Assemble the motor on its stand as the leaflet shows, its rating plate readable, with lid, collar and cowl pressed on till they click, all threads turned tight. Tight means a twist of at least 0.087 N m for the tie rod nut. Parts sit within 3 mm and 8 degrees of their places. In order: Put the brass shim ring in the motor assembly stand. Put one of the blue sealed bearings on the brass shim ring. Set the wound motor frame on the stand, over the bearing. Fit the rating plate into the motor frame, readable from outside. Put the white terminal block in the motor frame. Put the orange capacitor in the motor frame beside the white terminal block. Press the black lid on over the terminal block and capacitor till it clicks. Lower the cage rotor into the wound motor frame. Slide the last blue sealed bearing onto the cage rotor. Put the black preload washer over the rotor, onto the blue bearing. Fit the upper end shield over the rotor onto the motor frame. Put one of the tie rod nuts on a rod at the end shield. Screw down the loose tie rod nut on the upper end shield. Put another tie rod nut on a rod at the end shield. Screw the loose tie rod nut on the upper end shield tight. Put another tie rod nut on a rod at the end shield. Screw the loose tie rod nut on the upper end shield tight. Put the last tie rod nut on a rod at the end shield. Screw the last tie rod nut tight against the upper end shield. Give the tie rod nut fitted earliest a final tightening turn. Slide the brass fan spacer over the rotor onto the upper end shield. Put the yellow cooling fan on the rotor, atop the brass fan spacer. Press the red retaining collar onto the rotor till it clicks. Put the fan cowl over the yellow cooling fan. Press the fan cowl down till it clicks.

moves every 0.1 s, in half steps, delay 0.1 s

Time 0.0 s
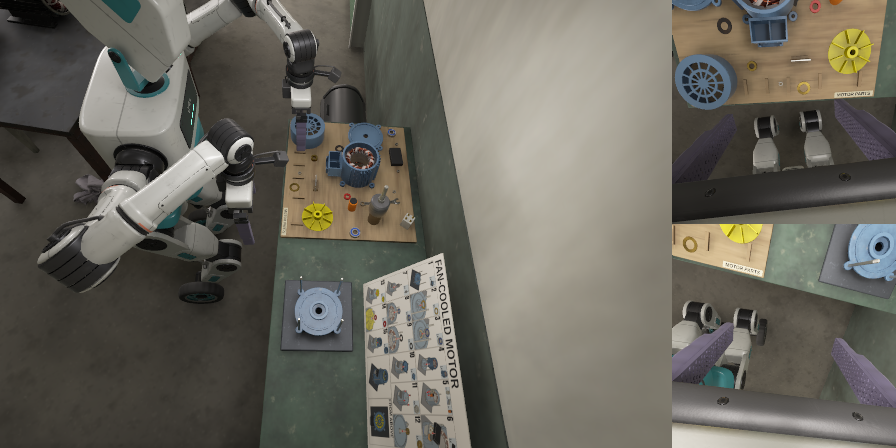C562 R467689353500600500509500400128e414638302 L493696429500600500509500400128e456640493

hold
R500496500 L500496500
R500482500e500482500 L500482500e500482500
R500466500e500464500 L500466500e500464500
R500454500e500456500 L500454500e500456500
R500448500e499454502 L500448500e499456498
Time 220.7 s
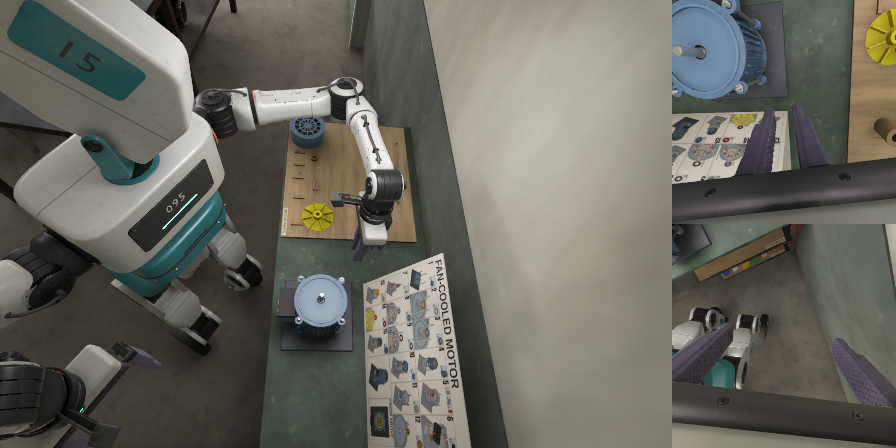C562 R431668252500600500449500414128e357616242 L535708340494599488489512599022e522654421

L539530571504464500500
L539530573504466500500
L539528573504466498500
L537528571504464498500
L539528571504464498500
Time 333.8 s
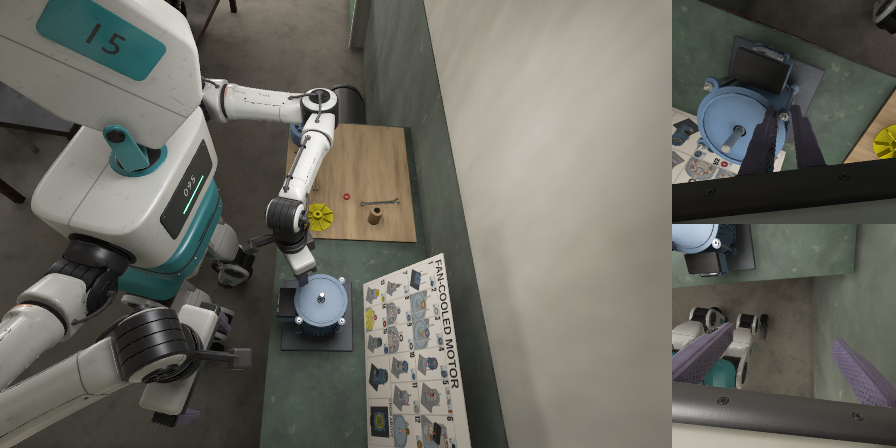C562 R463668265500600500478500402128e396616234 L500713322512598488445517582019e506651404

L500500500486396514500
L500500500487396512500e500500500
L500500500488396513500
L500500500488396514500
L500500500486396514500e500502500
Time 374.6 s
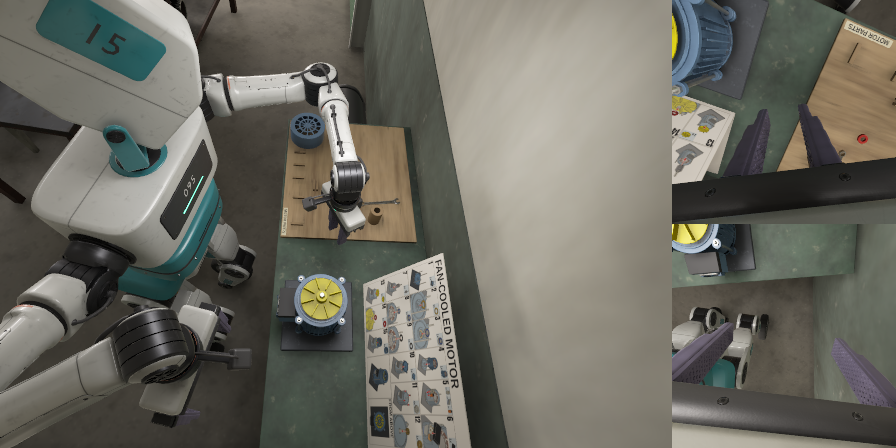C562 R463668265500600500478500402128e396616234 L523716358501600500450501587038e506653429

L521544591502488501500e478520575
L519546590502488501500e474522574
Re499502502 L519544590500486500500e469520571
L520542593500486500500
L519544592502486501500
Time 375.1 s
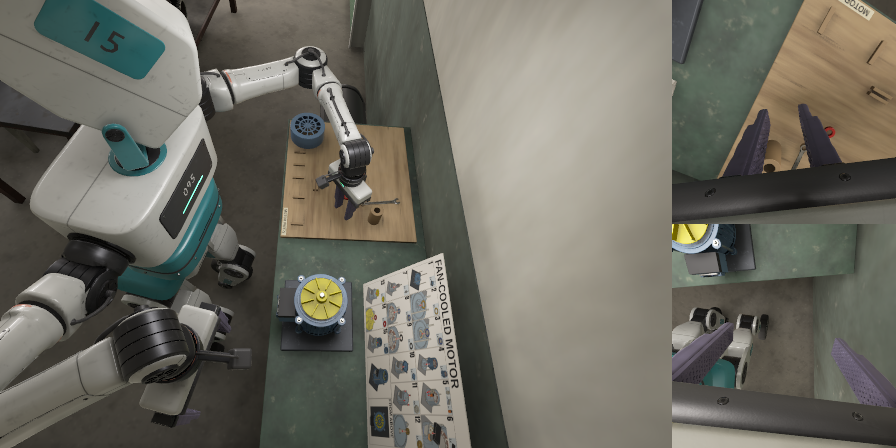C562 R463668265500600500478500402128e396616234 L529728383500600500439500579038e499659450

L519544590500486500500
L518542583500488500500
L515536573500488500500
L512526555502492501500
L508516533502496501500
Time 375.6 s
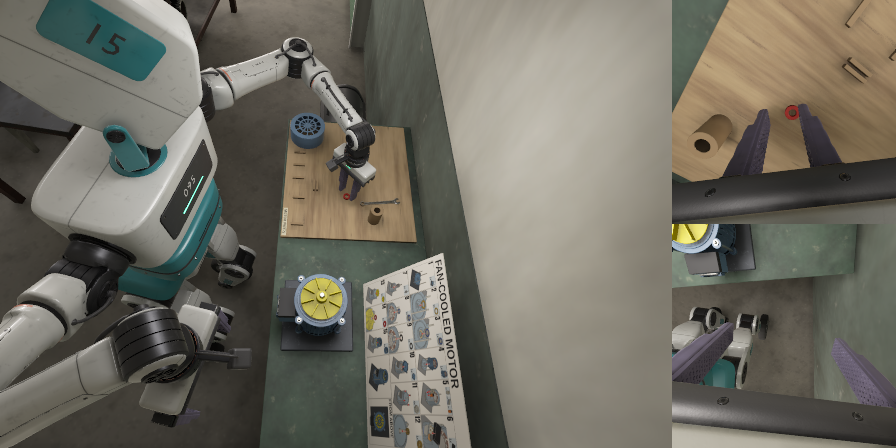C562 R463668265500600500478500402128e396616234 L533739406500600500430500571038e489664465

L504508517
L502502505501498498500
L500500500
hold
hold
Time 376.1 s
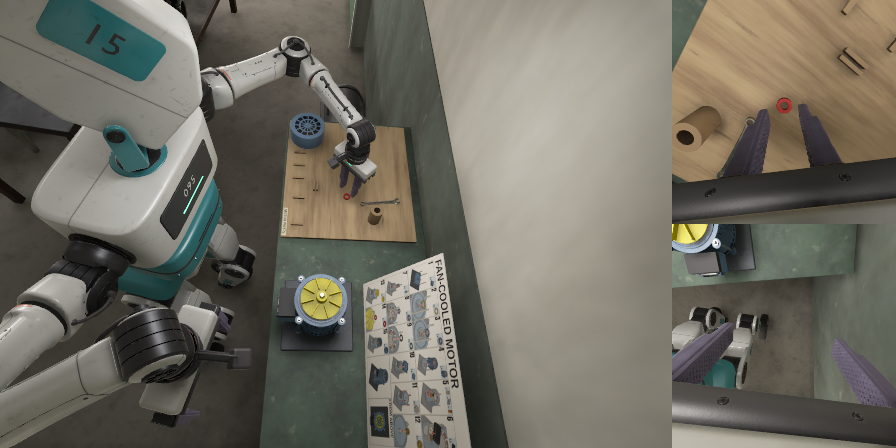C562 R463668265500600500478500402128e396616234 L534741409500600500429500570038e487665467

L500510500
L500522500
L500536500e504504495
L500544500
L500536500
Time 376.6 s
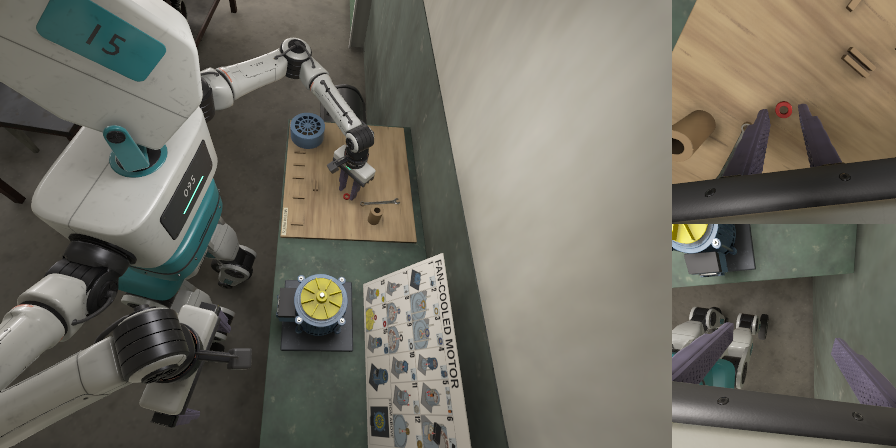C562 R463668265500600500478500402128e396616234 L534747409500600500429500570038e488666467

L500522500
L501510498
hold
L500500500
hold
L500500500500500500477
L500500500
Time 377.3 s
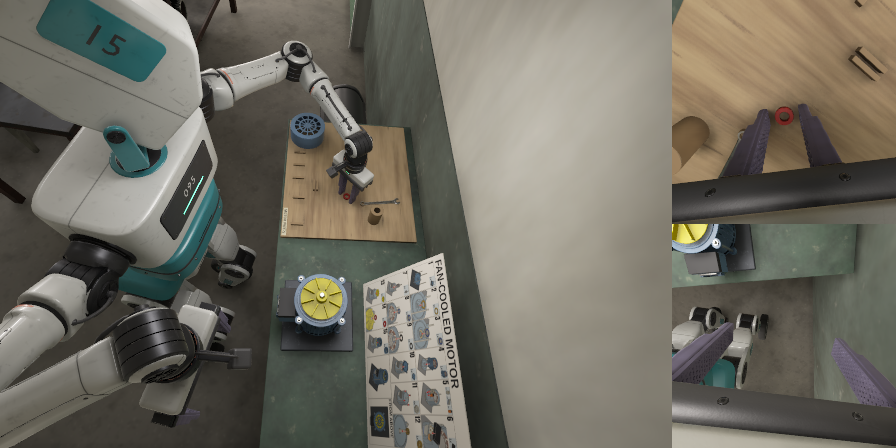C562 R463668265500600500478500402128e396616234 L534751409500600500429500570038e488667466

hold
hold
hold
hold
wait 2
L500488500
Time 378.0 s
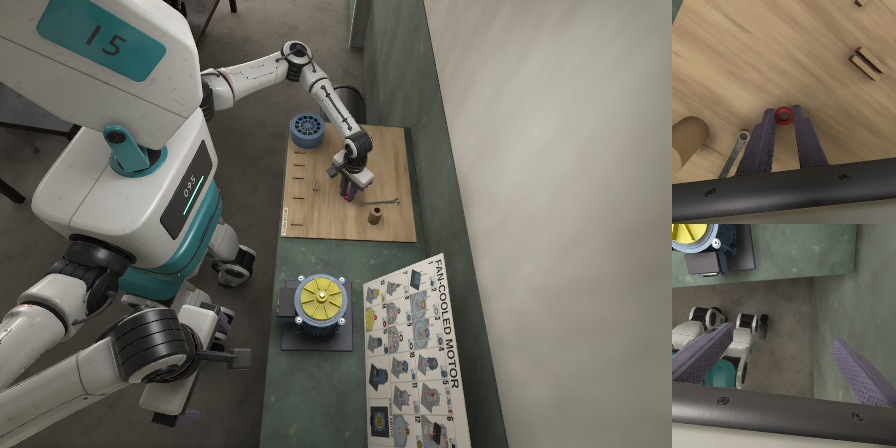C562 R463668265500600500478500402128e396616234 L534751409500600500429500570023e488667466

L499474497
L496458483500502500500
L492446467500506500500
L487440443499510502500
L482442423499512502500
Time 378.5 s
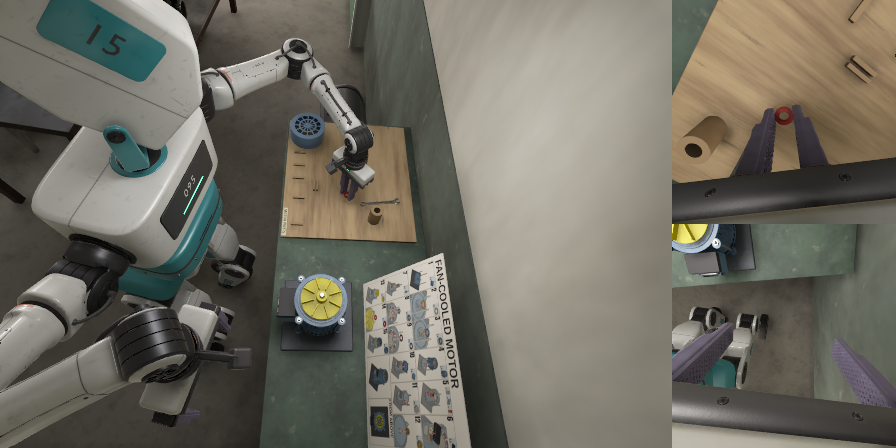C562 R463668265500600500478500402128e396616234 L533741404500600500431500572023e489665465

L478448411500512500500
L476452406500514500500e542478439
L477452402500516500500e541476432
L477452402500514500500e536478428
L475454403499514502500e533474420
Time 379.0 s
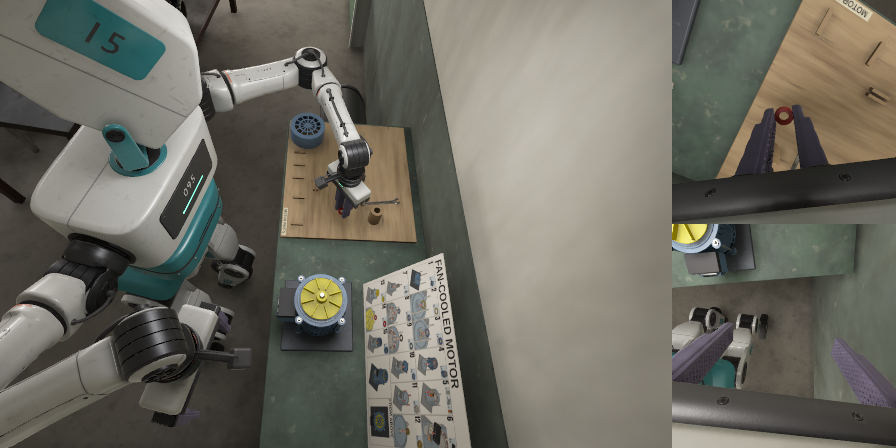C562 R463668265500600500478500402128e396616234 L527728381500600500440500580023e499660451

L477454404499514502500e527478423
L477450404498514499500e523478418
L477452404498514499500e517474416
L477454402500514500500e510474411
L477452402500516500500
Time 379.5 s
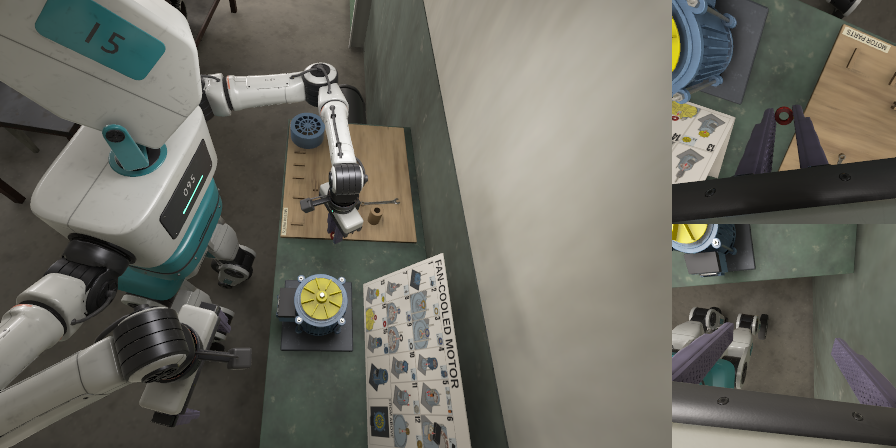C562 R463668265500600500478500402128e396616234 L521714354500600500452500588023e506653428

L477452404500516500500
L477452404498514499500
L477456402498514499500
L477462402498514499500e475474403
L478472411498514499500e471478412
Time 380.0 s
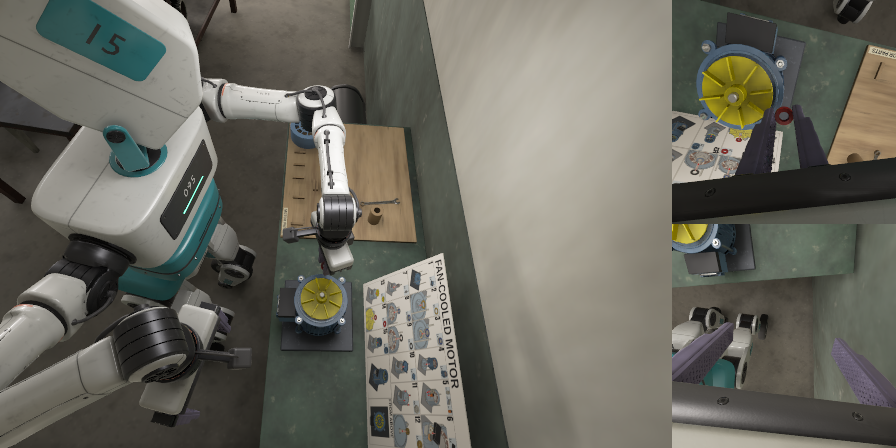C562 R463668265500600500478500402128e396616234 L514701327499600501465499594023e505646400

L483482426498512499500e471486428
L490492451498508499500
L494498472
L498500488
L500500496
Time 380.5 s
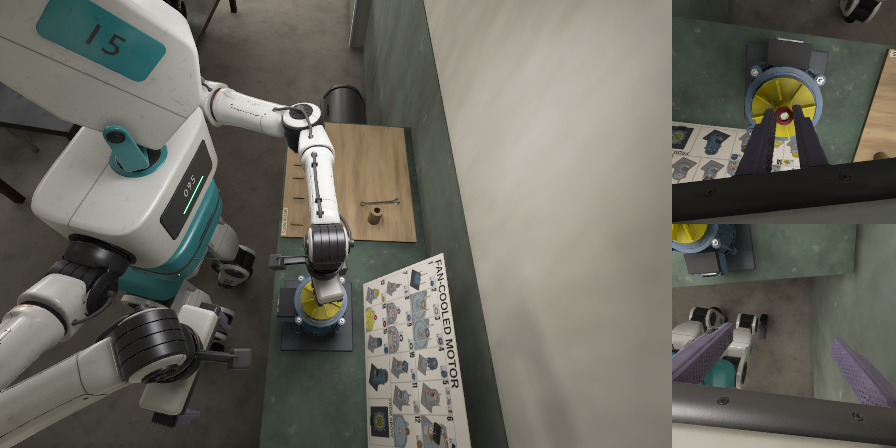C562 R463668265500600500478500402128e396616234 L510697309499600500473500596023e498642382

L500500500
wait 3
L506506502
L510514502501500498500
L514522503
L512526503
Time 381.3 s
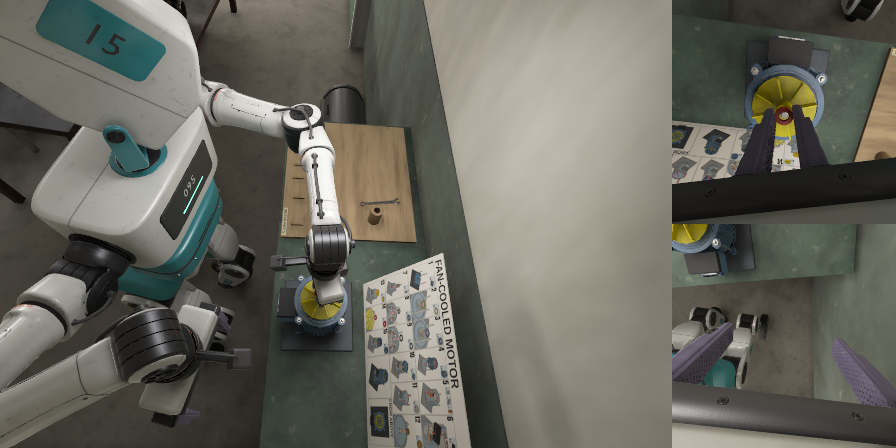C562 R463668265500600500478500402128e396616234 L511698309500600500473500596023e498643382

L508526501
L502524501
L500522500
L500524500
L500524500
